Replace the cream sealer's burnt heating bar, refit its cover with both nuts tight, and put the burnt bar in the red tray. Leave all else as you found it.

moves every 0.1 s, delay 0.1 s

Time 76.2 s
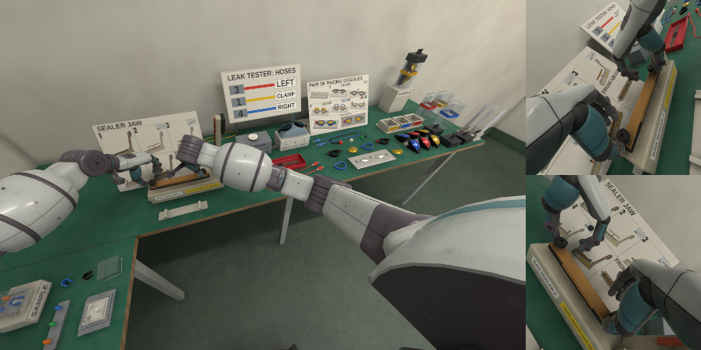C548 R426651396510597521438489577045t521520653i533586655m509586654e548619337 L382648385495598517462513408045t521479653i534414655m509413655e361585242

R505501525t498511499 L524500509t502490499
R519501519t496508499 L526500495t505492499
R525500509t495503500e524497503 L522500484t507496500
R525500495t495499500 L508501477t506500501
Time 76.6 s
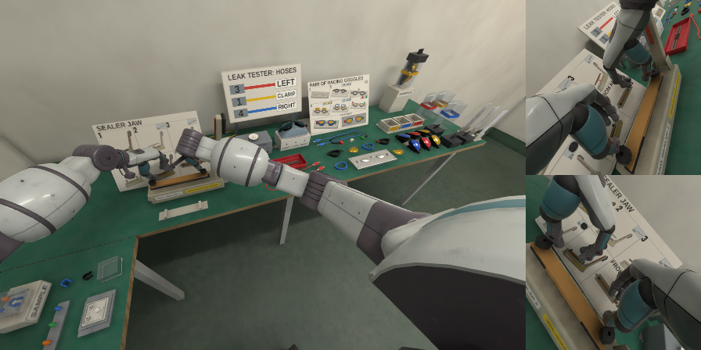C548 R428651404510597521438489578029t523536652i533586655m509586654e549617338 L390648387495598517462513409031t520465651i534414655m509413655e363587243

R519501485t497495501 L495500477t502503501
R506502478t499495501 L483501484t499504501
R494502477t501493502 L476501493t497505501e494494492
R482501482t503494501 L475500507t495506501
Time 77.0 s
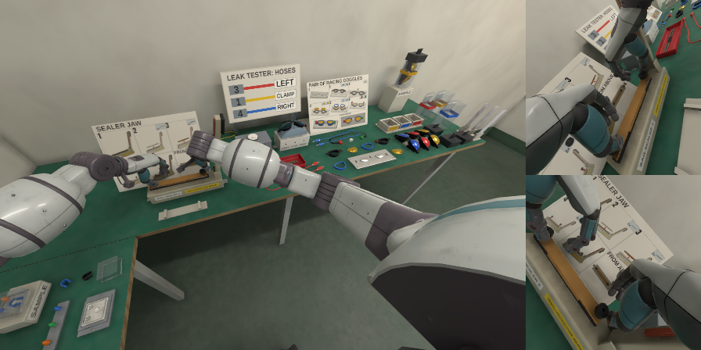C548 R433651399509597522438489577033t516533652i533586655m509586654e554619337 L388649380495598517462514408032t528466652i534414655m509413655e359586237

R475501490t507497501 L477501516t490506501
R474501503t510502500 L486503524t487501500
R478502516t510508500 L500504527t486491499
R491502525500500500500t506510499 L515502521t493490499
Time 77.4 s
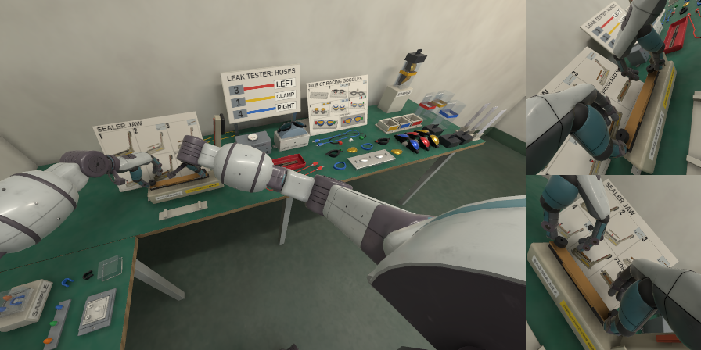C548 R425651397509597521438489577044t522521654i533586655m509586654e546619338 L382649386495599516463513408045t520479654i534414655m509413655e362586244

R506500525t501510499 L525499509t497491499
R518501517t499506499 L525498494t501493499
R524500508t496502500e523499503 L521499484t506497500
R523501496t494497501e526502500 L508501478t507501501e489499481
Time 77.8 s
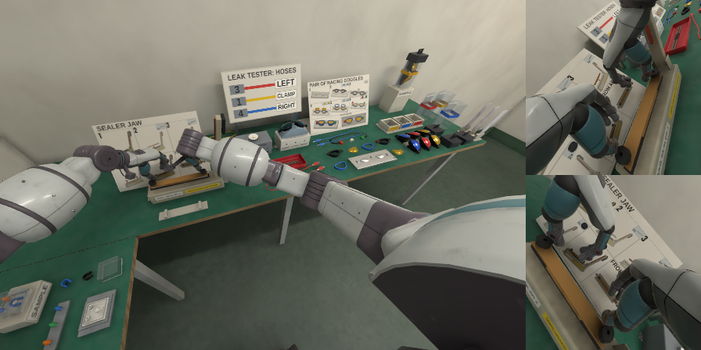C548 R426651404510597521438489577031t528535652i533586655m509586654e546617338 L389649388495598517462513408032t512466652i534414655m509413655e363586245

R519502486t494492501e523505497 L496502477t508505501
R507503478t496490502e512507494 L483502483t506508502
R495502476t499489502 L475502491t502511502
R482501481t502491501 L473501504t497512502
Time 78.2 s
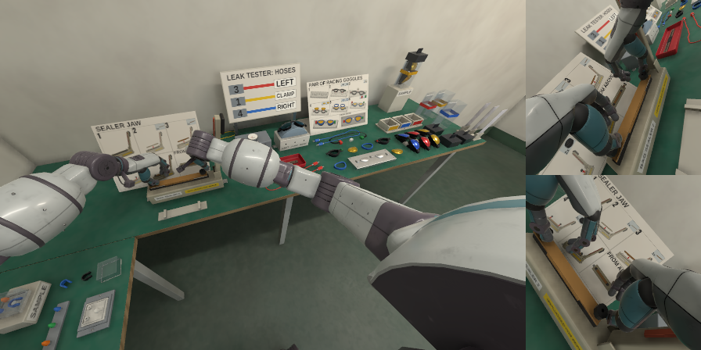C548 R433651399509597522437489577033t517532653i533586655m509586654e554619337 L388648380495598517462514408029t528463652i534414655m509413655e359585237

R475501489t506495501 L476502515t491512501
R474502504t508501500 L484503523t485510501
R478502516t507506500 L496505526t482500500
R491502525t504509499 L514504522t487491499
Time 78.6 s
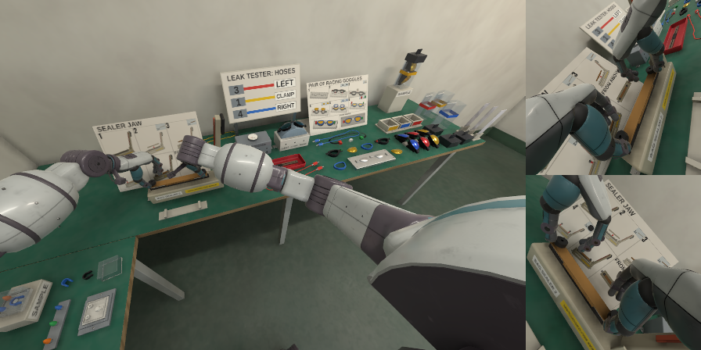C548 R426651396509597522437489577046t520520654i533586655m509586654e548619337 L381648385495599516463513408049t528483654i534414655m509413655e360585242

R506500525t501510499 L525500511t494489499
R519502519t499512498 L526498496t500488499
R525502510t495506499e523498503 L522499485t507490499e493499489
R525502496t493500500 L510501477t511496500
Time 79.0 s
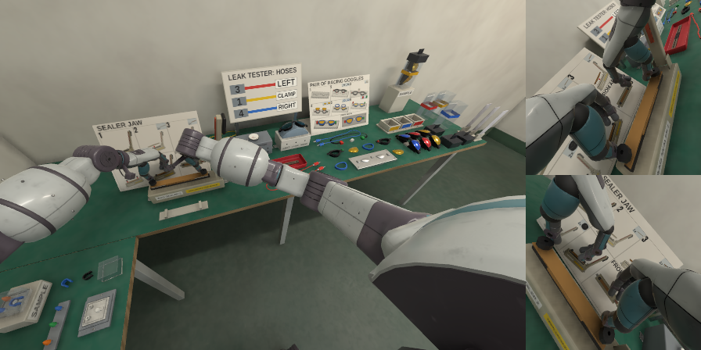C548 R426651403510597521438490577032t528533653i533586655m509586654e547617338 L388649388495598517462514409037t508471652i534414655m509413655e364586245

R520502486t494495501 L497502476t511503501
R506502477t497492502 L484502482t508507502
R494500477t499492502 L475502491t505512503
R482501481t502493501 L473502505t499512503
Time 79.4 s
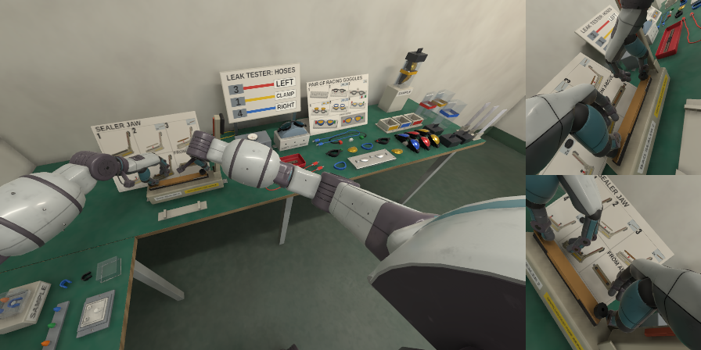C548 R433651399509597522437489577032t517533653i533586655m509586654e554619337 L388648380495598517462514409027t527461651i534414655m509413655e358585237

R475502490t506496501 L476503515t493513503
R473502503t508501500 L484504522t486514503
R478502516t508507500 L493507524t480512502
R489503525t506511499 L502509520t473507501
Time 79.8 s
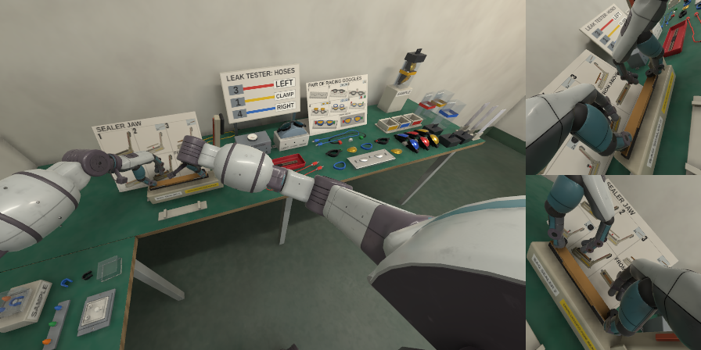C548 R425651397509597522437489577046t521519654i533586655m509586654e545619338 L384647386496599516463514408038t544472653i534414655m509413655e361585245

R502503528t501513498e501491507 L509509511t469504501e505500509
R515503522t497511498e514494506 L512509498t467499500
R524503513t493507499e523497503 L510506487t470499499
R524502497t492500500 L503504478t478502498
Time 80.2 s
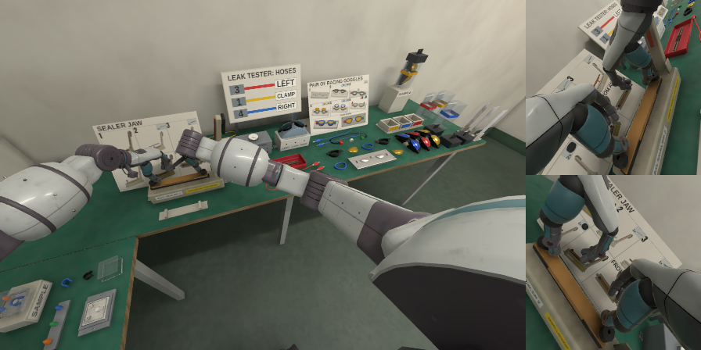C548 R426651404510597521438489578031t529534652i533586655m509586654e546617338 L390648388495599516464513408038t526471654i534414655m509413655e363585245

R519501486t493495501 L492502475
R506501477t496493501 L480501481t492511500
R494501476t499491502 L471500490t494519502
R482500480t501492502 L468499502t493527503
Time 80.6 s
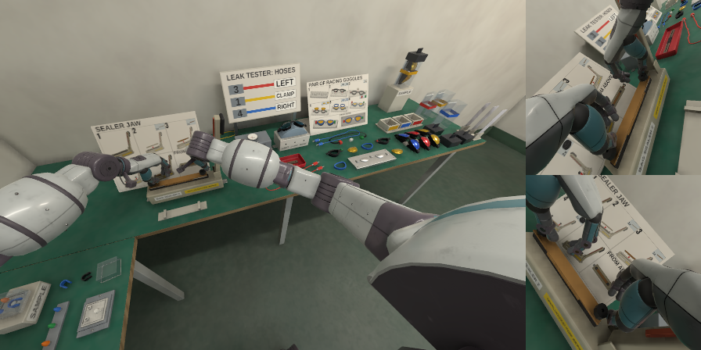C548 R433651399509597522437489577031t517535652i533586655m509586654e554619336 L389649381495598517462514409018t519452649i534414655m509413655e359586238

R475500488t505494502 L469500510t488532504
R473501502t509500501 L477501516t483537503
R476502513t511507500 L490505517t483539503
R488502523t510516499 L509510513t494528501
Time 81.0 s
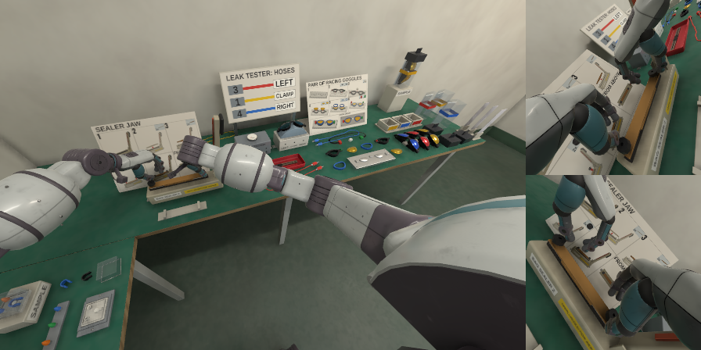C548 R425651397509597521437489577051t519515655i533586655m509586654e545619337 L382648387495598517463514408041t512475653i534414655m509413655e361586244

R503500527t504516498e501492508 L522502509t507495501e504498509
R519502522t502521498e515494506 L524499497t511484501
R525503511t498512498 L521499486t513480501
R524501496t496504499 L514499479t520479501
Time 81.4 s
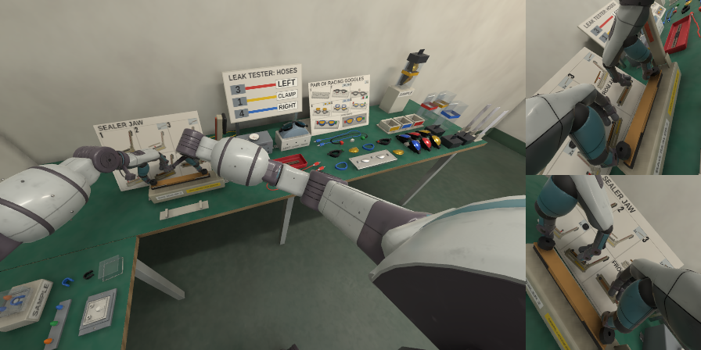C548 R428651404510597521438490577029t527537652i533586655m509586654e549616338 L388649387494598517462513409051t501485652i534414655m509413655e362585243

R520500485t495498500 L507499476t528480501
R510500477t495492501 L498499481t532483501
R501500475t498485503 L492498489t534482500
R498499477t502481504 L491495494t525479497
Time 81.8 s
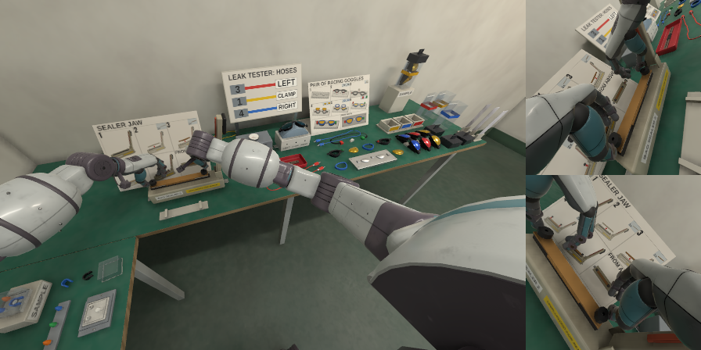C548 R433651400509597522438488577019t516546649i533586655m509586654e555619337 L386649380494598517461513409042t519476654i534414655m509413655e359585237

R500498483t508480505 L491494495t512483496
R501500491t509484504 L494495496t505490497
Rt505493502 L497497498t502496499
Rt500502500 Lt498501500
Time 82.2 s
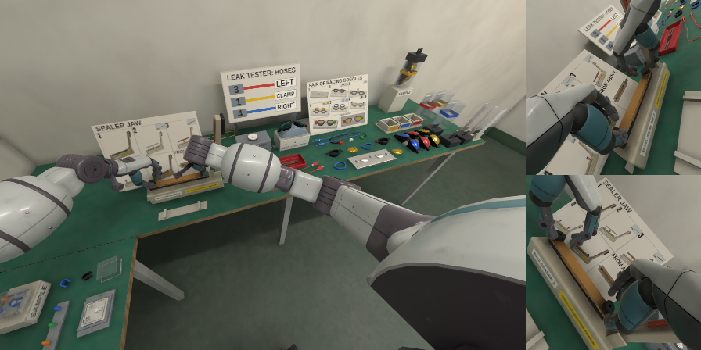C548 R433650394509597522437489577039t522526654i533586655m509586654e556620336 L384647378495598517462514409025t538459651i534414655m509413655e358584234

Rt499505499 Lt490506502
Rt498505499 Lt486510503
Lt487510502
Lt489509501
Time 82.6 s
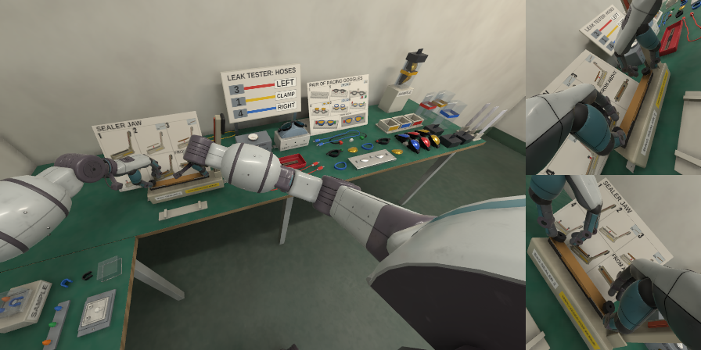C548 R433650394509597522437489577038t522528653i533586655m509586654e555620336 L384647378495598517462514408029t530463652i534414655m509413655e357584234

R500500500t500501500 L501500498
L504499497t498502500
L505498496
L505499496t501499500
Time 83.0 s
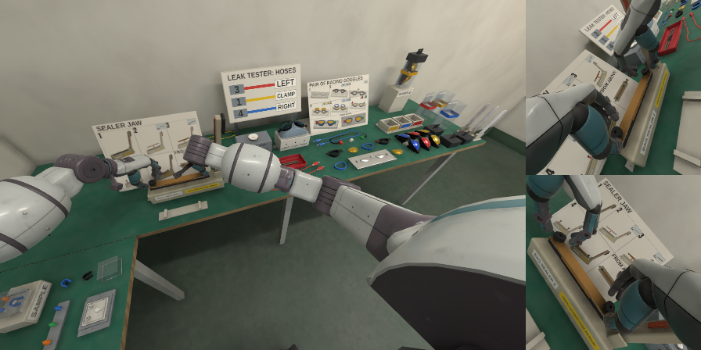C548 R433650394509597521438489577036t521529653i533586655m509586654e555620336 L384647377495598517462514408037t520471653i534414655m509413655e357584234

hold
hold
hold
hold
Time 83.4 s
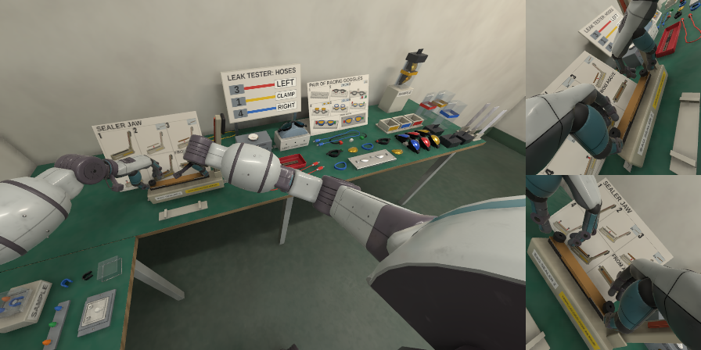C548 R433650394509597521438489577036t521529653i533586655m509586654e555620336 L385647376495598517462514408036t521470653i534414655m509413655e357584233

hold
L501504505
L500508511
L493508516
L486504518e506497516
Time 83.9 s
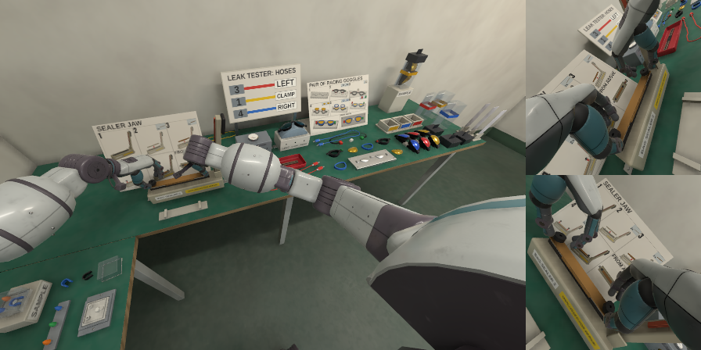C548 R433650394509597522438489577036t521529653i533586655m509586654e555620336 L385649379495599516462513408038t521471653i534414655m509413655e358585235

L488500522
L497500525t499494500
L511500522t500493500
L519499515t502492500
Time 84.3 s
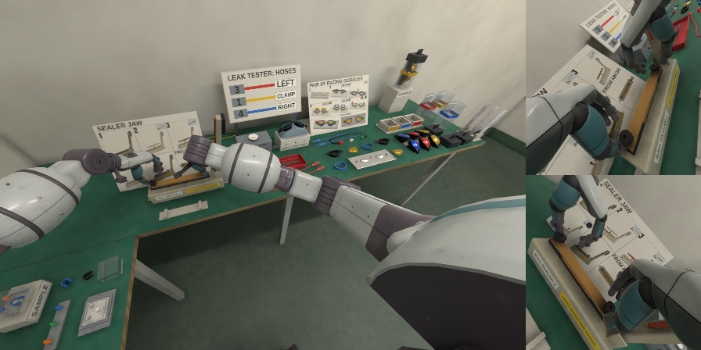C548 R433650394509597522437489577036t521529653i533586655m509586654e556620336 L382649387495599516462513408040t519474654i534414655m509413655e361584243

L524499503t503493499
L524500492t505495499
L516501482t505500500
L505500477t503503501
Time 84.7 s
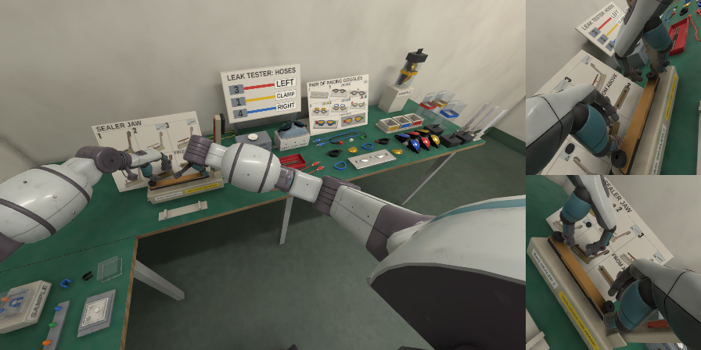C548 R433650394509597521438489577036t521529653i533586655m509586654e555620336 L390649387495599516462513408031t521465652i534414655m509413655e363585245

L492499479t500504501
L484500485500500500500t498506501e490495485
L477500495
L475500505t494507500
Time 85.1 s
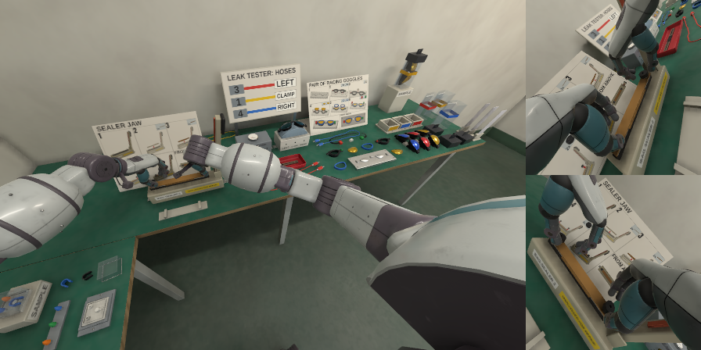C548 R433650394509597521438489577036t521529653i533586655m509586654e555620336 L387649380495598517462513408034t529468653i534414655m509413655e358584238

L478501516t490505500
L487502524t488499499
L502501525t491495499
L515499520t496494499
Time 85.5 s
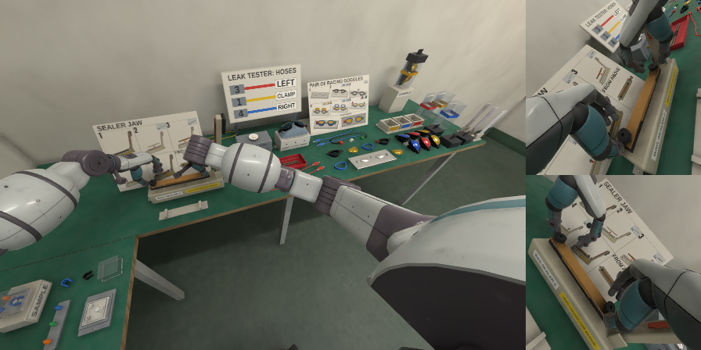C548 R434650394509597522437489577036t521529653i533586655m509586654e556620336 L382649386495599516463513408041t519475653i534414655m509413655e361584241

L522498508t499495499
L524498497t503495500
L519500486t507497501e494499490
L512502479t508501501
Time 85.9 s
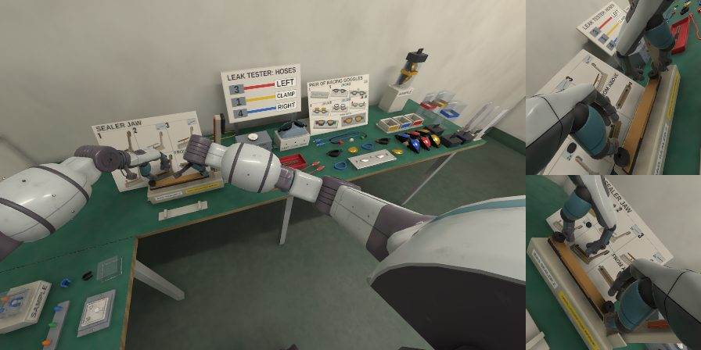C548 R433650394509597521438489577036t521529653i533586655m509586654e555620336 L390649387494598517462513408031t515465652i534414655m509413655e362585245

L501502475t507504501
L493502475t505507501
L480497482t502507501
L475493491
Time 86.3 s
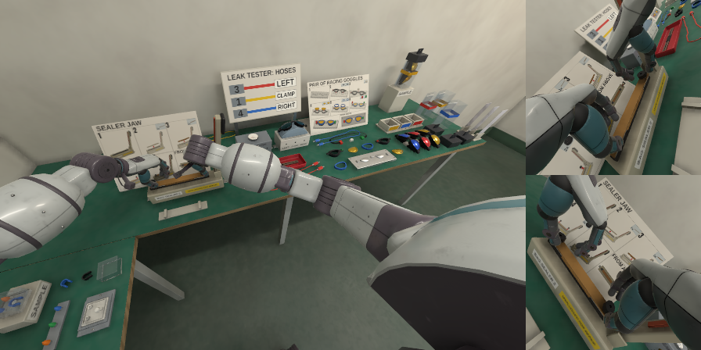C548 R433650394509597521437489577036t521529653i533586655m509586654e555620336 L390649379494598517462513408034t523468653i534414655m509413655e359585238

L481494497t499501501
Lt498499500
hold
hold
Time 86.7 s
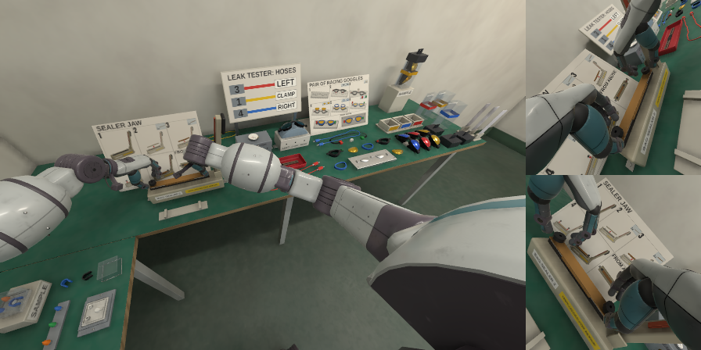C548 R433650394509597521438489577036t521529653i533586655m509586654e555620336 L384647377495598517462513408037t522471654i534414655m509413655e357583234

hold
R497504504 L493503507
R492507507 L488506514
R485507504e486498502 L491506520
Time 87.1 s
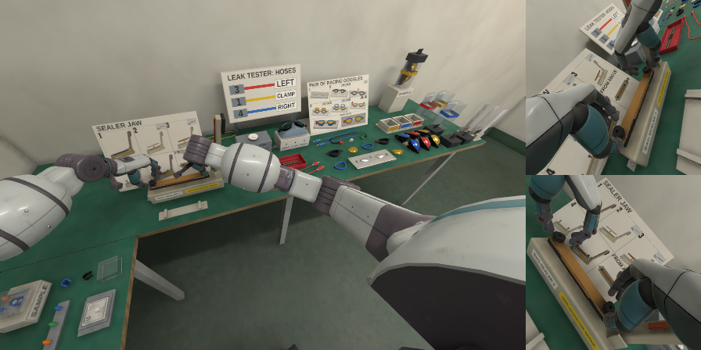C548 R432651395509597521438489577038t521528654i533586655m509586654e554620336 L381648380495598517462513408036t521470653i534414655m509413655e358584237

R478503501 L500503521
R477501507t503507499 L508501521e509497521
R481502516t504511499 L514501519
R493500524t502513499 L520501512t503497500
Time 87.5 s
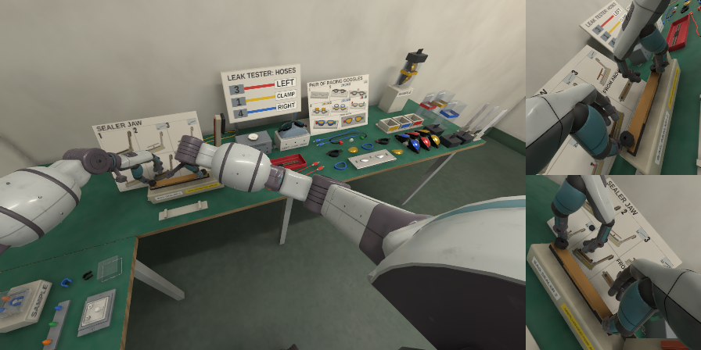C548 R424651397510597521438490577046t523519654i533586655m509586654e546618337 L383649388495598516462513408039t518473653i534414655m509413655e362584245

R505501526t499517498 L526501503
R518504521t497514498 L524502490t507497500
R525502511t497506499 L518502480t508501501
R527499496t498498500 L502502475t506504501
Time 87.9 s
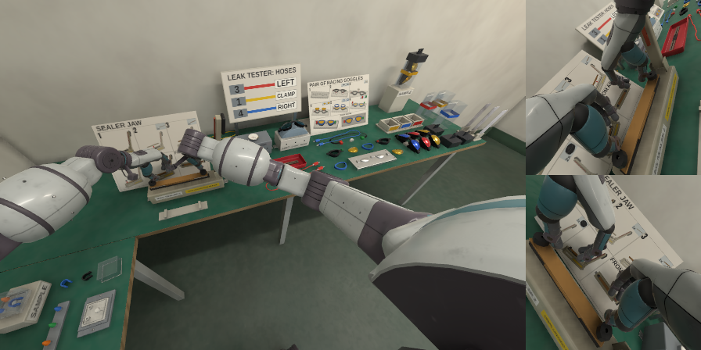C548 R428652404510597521438490578028t523538652i533586655m509586654e546617338 L390649387494599516462513408032t521466653i534414655m509413655e363584245

R523498485t499494501 L489500477t503505501
R510496474t500493501e517504496 L480501487t499504500
R498494471t501493501 L476501498t496505501
R493495480 L477501510t493505500
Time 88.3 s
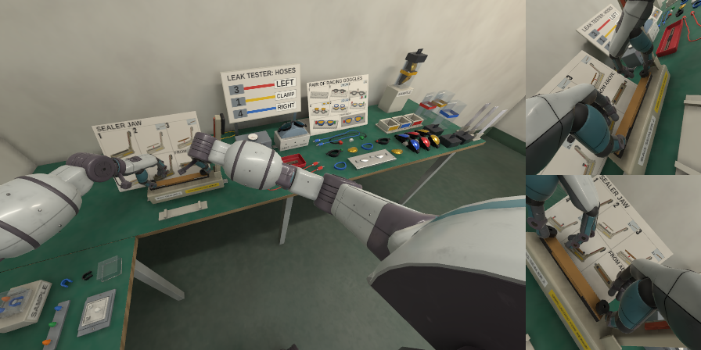C548 R434650398509597522437488577034t520532653i533586655m509586654e556619337 L387649380495598517462514408035t530469653i534414655m509413655e359585238

R496499492 L481502519t489502500e506496516
L495502525t488495499
Rt500501500 L510501524t493492499
L521501513t496493499
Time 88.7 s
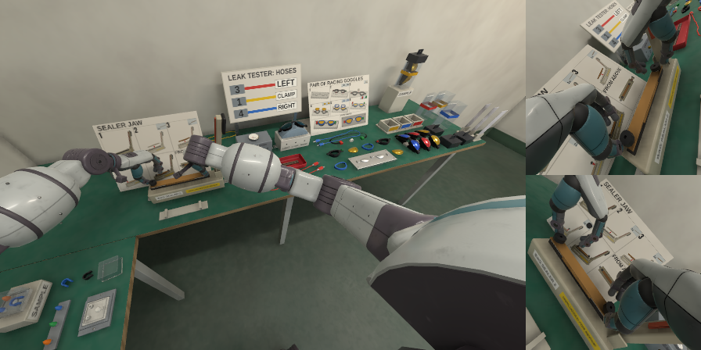C548 R434650394509597522437489577036t521529653i533586655m509586654e556619336 L382649387495599516462513408041t518475654i534414655m509413655e361583242

L525499501t500494499
L522499488t504495500
L515501480t506499500
L502502477t506502501
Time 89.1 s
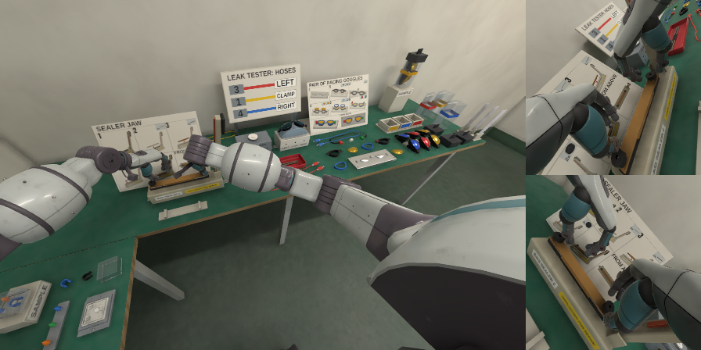C548 R433650394509597521438489577036t521530653i533586655m509586654e555619336 L391649386494598517462513408029t517463652i534414655m509413655e361584243

L491503478t505506501e489497480
L480502486t503510502
L474501496t498512502
L474502509t494512502
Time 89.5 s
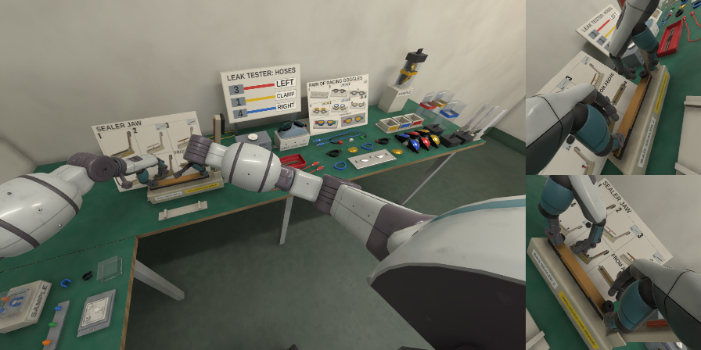C548 R433649394509597522438489577036t521530653i533586655m509586654e555619337 L387649381495598517462514408030t531464652i534414655m509413655e358584238

L478503518t489511502
L491502525t485501500
L508503524t489494499
L521501514t494493499
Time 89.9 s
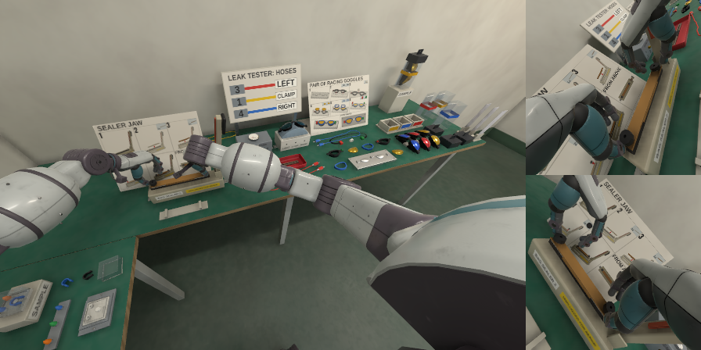C548 R434650394509597522437489577036t521530653i533586655m509586654e556619336 L382650387495599516463513408045t520479654i534414655m509413655e361584242

L526499502t498493499
L523498489t503493500e496499493
L517501480t508496500e491498485
L504503476t510501501
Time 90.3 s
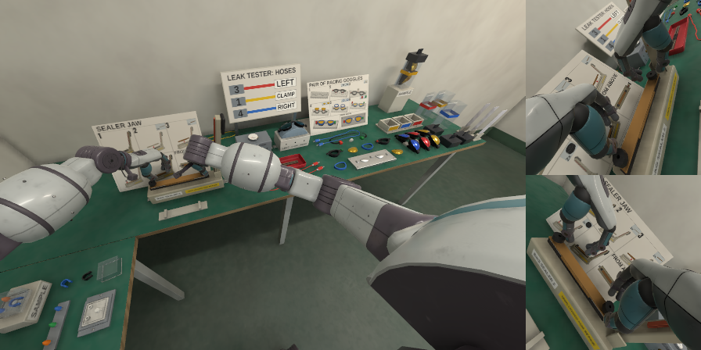C548 R433650394509597521438489577036t521530653i533586655m509586654e555619336 L390649387494598517462513409031t512465652i534414655m509413655e362584245

L491503477t508506502
L480502485t506511503
L474502493t503518504
L474502504t497525505
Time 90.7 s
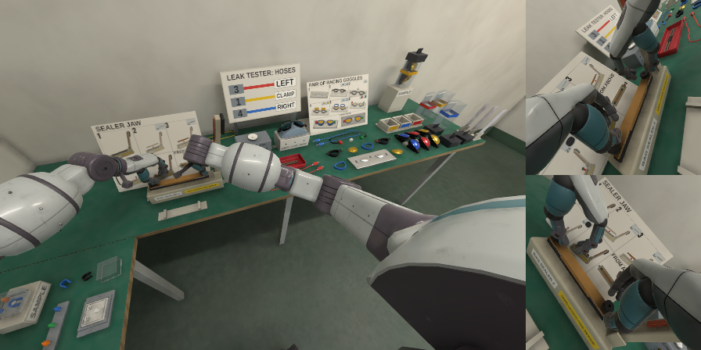C548 R433650394509597521438489577036t521530653i533586655m509586654e555619336 L388649381495598517462514409018t529452649i534414655m509413655e359584238

L477503513t490530505
L486504518t484534505
L492505517t478533504
L486505507t475531503
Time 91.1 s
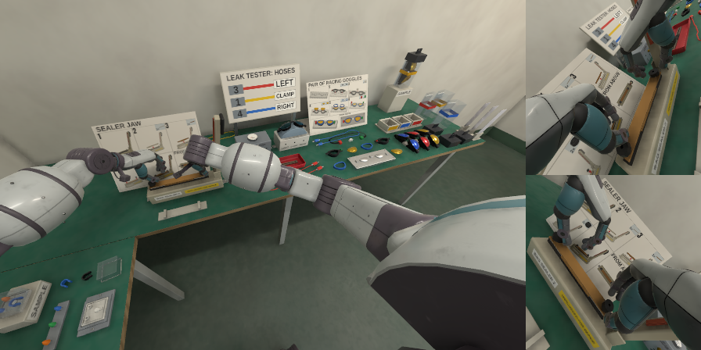C548 R433649394509597522438489577036t521530653i533586655m509586654e555619337 L384648388496599517463514408029t540463651i534414655m509413655e360584243

L479507493t475528501
L481507480t480526500e489498482
L495501475t496501500
L508493476t506484500
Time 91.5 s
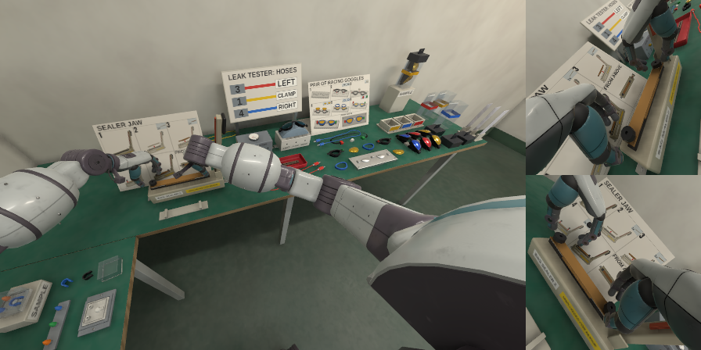C548 R434650394509597521437489577036t521530653i533586655m509586654e556619336 L380650384495598516463513408057t511491653i534414655m509413655e361583242

L515492479t510481500
L511495488t508486500
L504499495
Lt501497500
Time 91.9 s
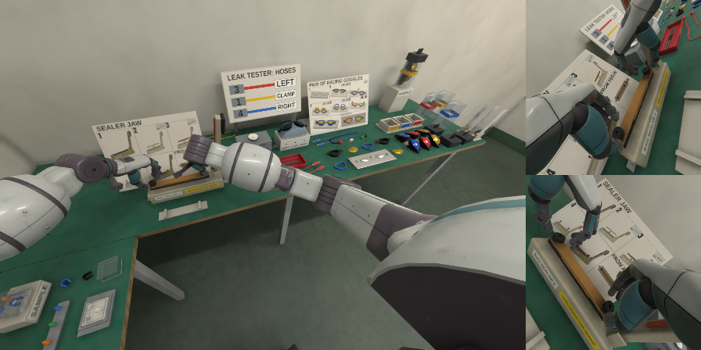C548 R433649394509597521438489577036t521530653i533586655m509586654e555619336 L383647377494598517462513408037t521471654i534414655m509413655e357582235

hold
hold
R500502500496500501500t500503500i500496500m500497500 L500502501496490498500t500496500i500505500m500505500
R501505501492500502500t500505500i500495500m500495500 L499505502491481495500t500494500i500506500m500506500
